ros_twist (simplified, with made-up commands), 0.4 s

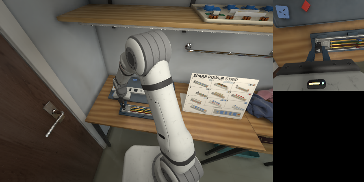R 454 268 76, 0 0 -100, -13 -99 0, 23. Base. Camera 3 153 726, 67 2 -74, 4 -100 0

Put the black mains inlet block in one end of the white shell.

twist: {linear: {x: -0.007, y: -0.002, z: -0.028}, angular: {x: -0.05, y: -0.29, z: 0.01}}
gripper: {position: 0.000}
cmd_vel: {linear: {x: 0.000, y: 0.000}, angular: {z: 0.000}}
